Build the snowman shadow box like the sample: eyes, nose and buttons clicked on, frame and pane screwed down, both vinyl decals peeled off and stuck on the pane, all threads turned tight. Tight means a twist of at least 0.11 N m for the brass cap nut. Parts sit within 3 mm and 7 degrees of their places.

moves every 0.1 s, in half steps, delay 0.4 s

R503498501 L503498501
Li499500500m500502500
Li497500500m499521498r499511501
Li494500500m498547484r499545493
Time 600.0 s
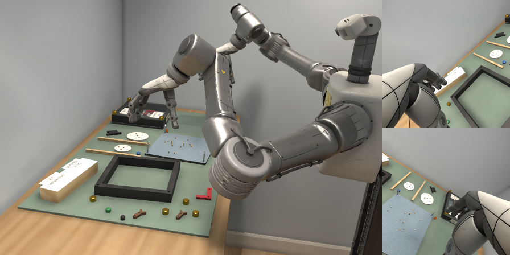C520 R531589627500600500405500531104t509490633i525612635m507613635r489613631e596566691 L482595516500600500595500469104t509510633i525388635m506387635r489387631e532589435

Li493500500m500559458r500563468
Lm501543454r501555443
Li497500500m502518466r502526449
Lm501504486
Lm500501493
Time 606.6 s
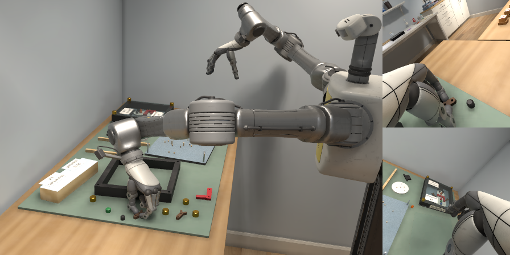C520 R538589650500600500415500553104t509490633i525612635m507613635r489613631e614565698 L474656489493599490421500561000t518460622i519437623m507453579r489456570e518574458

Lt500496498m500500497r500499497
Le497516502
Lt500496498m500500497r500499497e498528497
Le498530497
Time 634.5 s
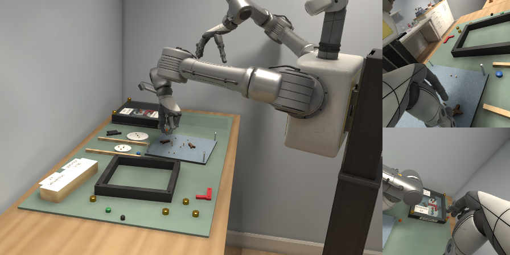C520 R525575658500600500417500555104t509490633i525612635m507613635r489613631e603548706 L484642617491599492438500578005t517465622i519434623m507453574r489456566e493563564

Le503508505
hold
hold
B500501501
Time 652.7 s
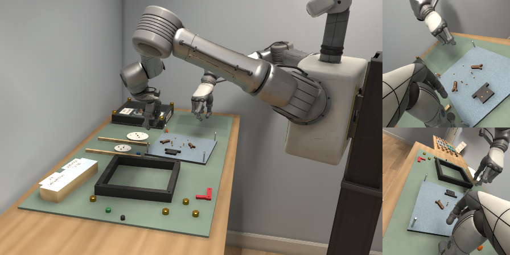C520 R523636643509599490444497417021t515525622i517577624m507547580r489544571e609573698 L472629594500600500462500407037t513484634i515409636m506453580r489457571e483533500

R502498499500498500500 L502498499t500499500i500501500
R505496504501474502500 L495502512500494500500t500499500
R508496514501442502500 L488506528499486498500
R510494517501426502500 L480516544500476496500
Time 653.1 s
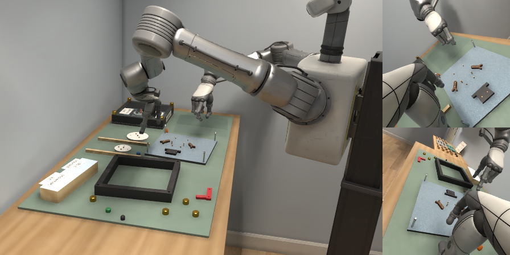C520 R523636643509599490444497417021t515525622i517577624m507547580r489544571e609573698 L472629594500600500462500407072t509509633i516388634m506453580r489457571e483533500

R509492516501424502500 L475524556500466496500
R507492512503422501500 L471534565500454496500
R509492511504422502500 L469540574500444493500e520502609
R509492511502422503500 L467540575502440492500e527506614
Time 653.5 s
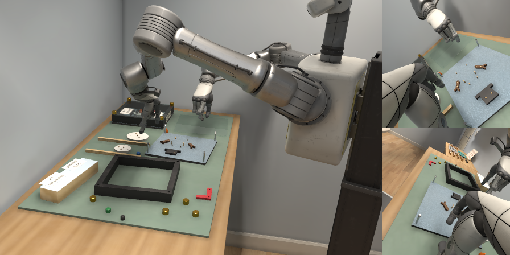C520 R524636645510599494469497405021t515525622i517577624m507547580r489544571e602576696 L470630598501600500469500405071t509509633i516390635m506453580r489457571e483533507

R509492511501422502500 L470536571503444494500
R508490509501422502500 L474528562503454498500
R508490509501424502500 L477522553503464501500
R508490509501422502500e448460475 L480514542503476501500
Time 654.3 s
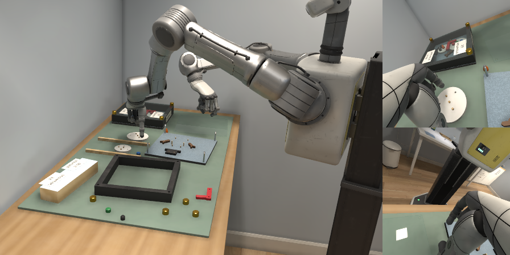C520 R527634652505600503576498435021t515525622i517577624m507547580r489544571e580571687 L458645627511599504537500407071t509509633i516390634m506453580r489457571e494535547

R511490510500424500500e480440474
R509492511497424499500e488450479
R507492512497424499500
R508492514500424500500
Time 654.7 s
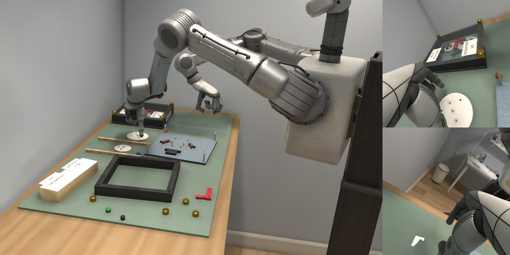C520 R528632654501600504599499489021t515525622i517577624m507547580r489544571e573553681 L456646630511599506542501409071t509509633i516390634m506453580r489457571e496537551

R508492514500424500500
R508490514499424498500
R510492513499424498500
R509492516499424498500e535472512
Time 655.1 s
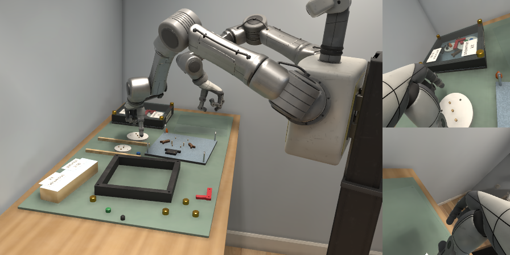C520 R530631658499600502589500546021t515525622i517577624m507547580r489544571e574544679 L456646630511599506542501409071t509509633i516390634m506453580r489457571e496537551

R510492517499428498500e540476514
R509494511499452498500e533486513
hold
hold
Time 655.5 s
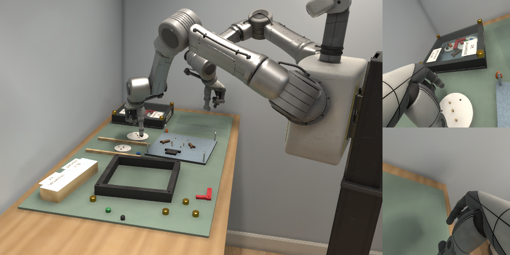C520 R531630661499600500548500588021t515525622i517577624m507547580r489544571e581538682 L456646630511599506542501409071t509509633i516390634m506453580r489457571e496536551

hold
hold
L501516502
L500532504
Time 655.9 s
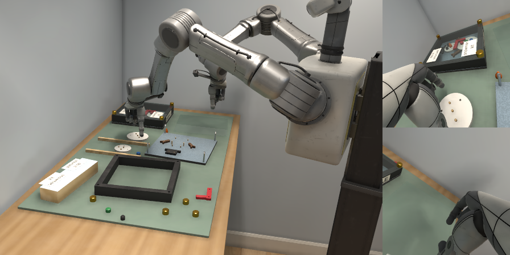C520 R533629663500600500521500598021t515525622i517577624m507547580r489544571e585536683 L456646630511599506542501409071t509509633i516390634m506453580r489457571e496537551

L499532503
L500522500
L501514497
L502506496
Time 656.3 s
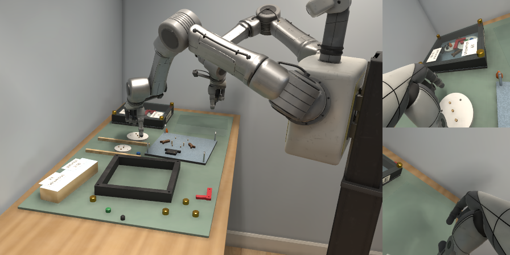C520 R533629663500600500521500598021t515525622i517577624m507547580r489544571e585536683 L456649631511599506542501409071t509509633i516390634m506453580r489457571e496540552

hold
hold
hold
Lt500495501i500506501
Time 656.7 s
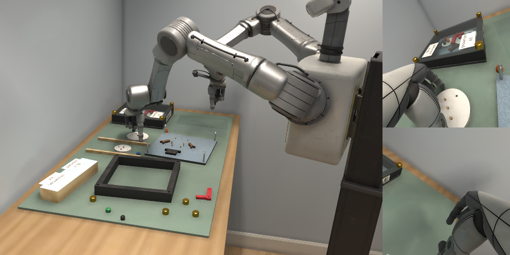C520 R532629663500600500521500598021t515525622i517577624m507547580r489544571e585536683 L455654632511599506542501409071t509509633i516390634m506453580r489457571e495543553

Lt501493501i500508501
L502500499i500507501
L502504499t501495500i500505500
Lt501495500i500505500
Lt501494500
L502506496t501492501i500506500
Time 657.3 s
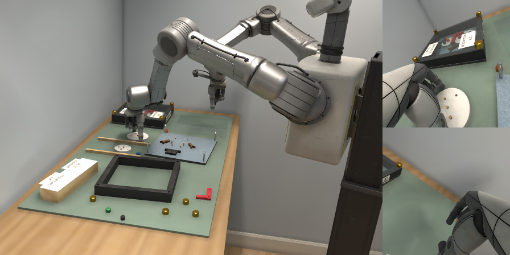C520 R533629663500600500521500598021t515525622i517577624m507547580r489544571e585536683 L456654631511599506542501409065t509506634i516396635m506453580r489457571e495543553

Lt501492501i500506500
Li500506501
Li500507501
hold
Lt500494501i500505500m500500499
L501506497t501491501i501507500m501500497r500499497
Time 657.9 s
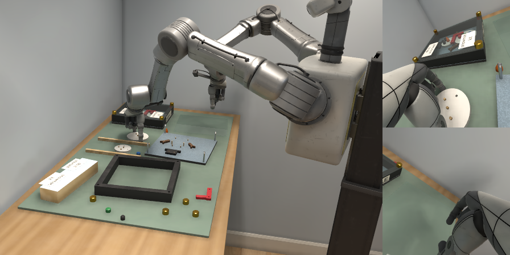C520 R533629663500600500521500598021t515525622i517577624m507547580r489544571e585536683 L456654632511599506542501409060t510503633i516401635m506453580r489457571e495543553

Lt501491501r500500497
Lt501490501m500500497r500500497
Lt500490501i500507501m500500497r500500497
hold
Lt501490501m500500497r500499497
hold
L502504496t500491501m500500497r500499498
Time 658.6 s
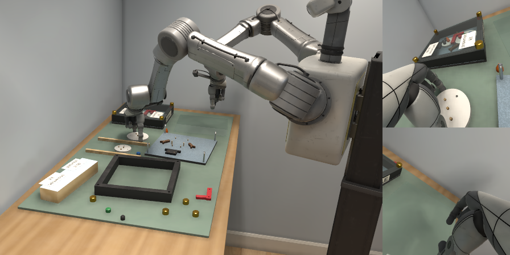C520 R533629663500600500521500598021t515525622i517577624m507547580r489544571e585536683 L456654632511599506542501409059t510503633i516402635m507453577r489456568e495543553

L502498496
L503490498
L503480498
L507468496500504500500
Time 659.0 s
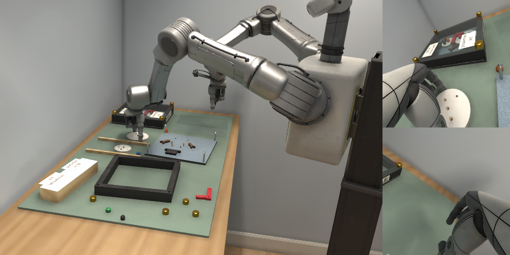C520 R533629663500600500521500598021t515525622i517577624m507547580r489544571e585536683 L456653632511599506542501409058t510502633i516402635m507453573r489455564e495543553

L518454494500510500500
L533444493500518500500
L554438489502526499500
L577444485502534499500
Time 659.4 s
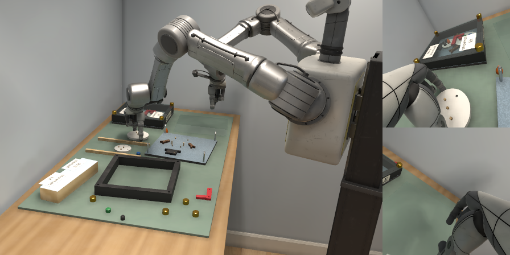C520 R532629664500600500521500598021t515525622i517577624m507547580r489544571e585536683 L456650631511599505541501409058t510502633i516402635m507453572r489455564e495540552

L603458482500542500500
L618478480499546498500
L619500482499544498500
L606522482501540497500
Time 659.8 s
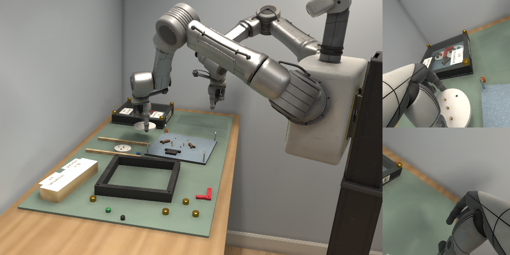C520 R532629663500600500521500598021t515525622i517577624m507547580r489544571e585536683 L468638630511599504523501403058t510502633i516402635m507453572r489455564e494530543

L584540486501532497500
L560550488501524497500
L535548493499518498500
L519538496500512500500
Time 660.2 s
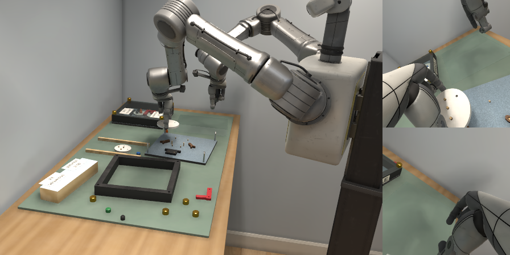C520 R533629663500600500521500598021t515525622i517577624m507547580r489544571e585536683 L492637626511599500491501400058t510502633i516402635m507453572r489455564e493528537

L508520498
L503506498
L502500496
hold
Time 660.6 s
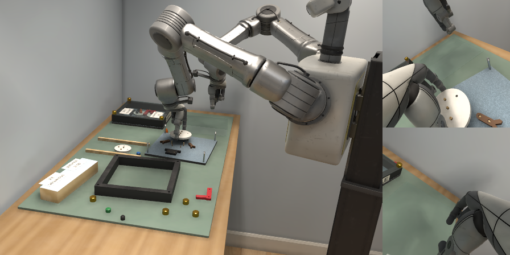C520 R532629663500600500521500598021t515525622i517577624m507547580r489544571e585536683 L500647625512599498477501403058t510502633i516402635m507453572r489455564e490536539

hold
L501500497
L500502496
L500504496
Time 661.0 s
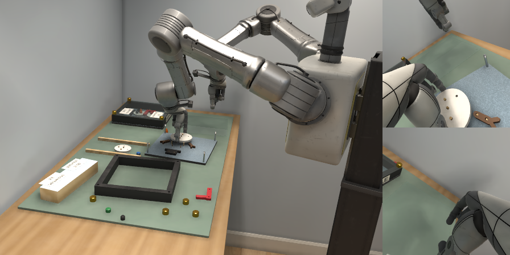C520 R533629663500600500521500598021t515525622i517577624m507547580r489544571e585536683 L501648624512599498476501403058t510502633i516402635m507453572r489455564e490537539

L502504496
L502504496
L502504496
L501504497
L502504499
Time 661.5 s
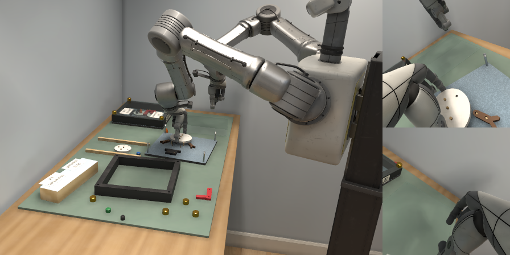C520 R532629663500600500521500598021t515525622i517577624m507547580r489544571e585536683 L500649624512599498477501403058t510502633i516402635m507453572r489455564e489538539

Lt500492501
Lt500491501
Lt500491501
Lt500491501
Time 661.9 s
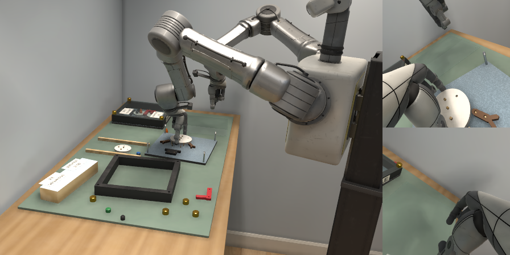C520 R532629663500600500521500598021t515525622i517577624m507547580r489544571e585536683 L500651624512599498477501403058t510502633i516402635m507453572r489455564e489539540

Lt500494501i500506500
Lt500498500i500502500
Lt500501500i500499500
L502496496
L502492496t500501500i500499500
L501486497i500499500
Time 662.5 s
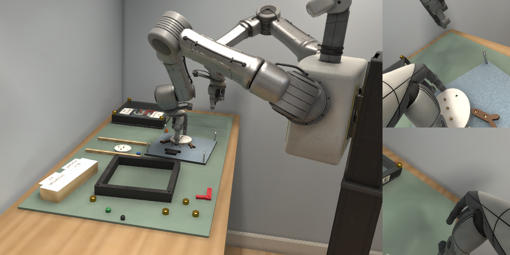C520 R532629663500600500521500598021t515525622i517577624m507547580r489544571e585536683 L501651624512599498477501403058t510502633i516402635m507453572r489455564e489539540

L501478497t499503500i500496500m500500501r500500501
L501464497t499505500i500491500m500500505r500501504
L502452499t499504500m500500506r500501505
L502444499t500501500m500500506r500501505
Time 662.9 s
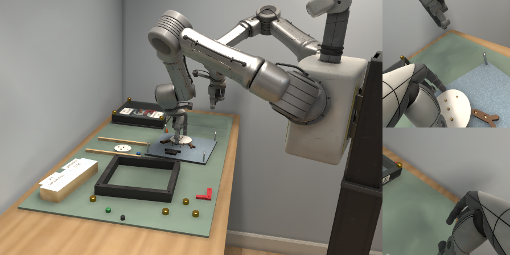C520 R532629663500600500521500598021t515525622i517577624m507547580r489544571e585536683 L501649624512599498477501403060t510503633i516401635m507453572r489455564e489538539

L502444496t500498500r500501504e498482476
L502464496m500500502e498492485
Le494506494
Lm500500501
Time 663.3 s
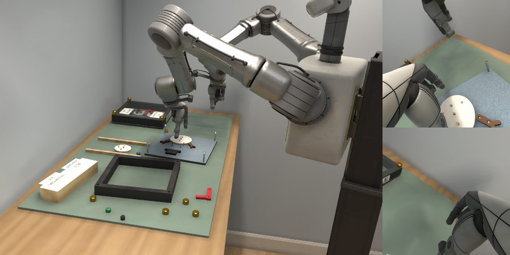C520 R532629663500600500521500598021t515525622i517577624m507547580r489544571e585536683 L500640624512599498477501403069t509508633i516392635m507453578r489456568e490533535

hold
hold
Lt500501500i501499500
Lt500502500i501498499
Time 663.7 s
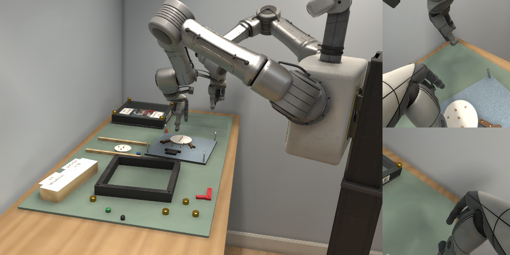C520 R532629663500600500521500598021t515525622i517577624m507547580r489544571e585536683 L500636624512599498477501403067t509506633i516392635m507453580r489457571e490530533

Lt499503500i500497499
Lt500503500
hold
Li500496499
hold
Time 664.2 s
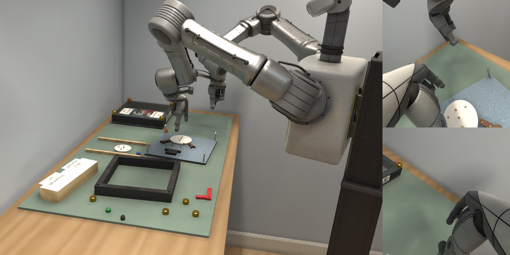C520 R532629663500600500521500598021t515525622i517577624m507547580r489544571e585536683 L500636624512599498477501403069t509508633i517392636m507453580r489457571e490530533

hold
L484498488500496500500t500498501i500502501
L462498478500490500500t501494501i500506501
L444500468502482499500t501491501i500510501
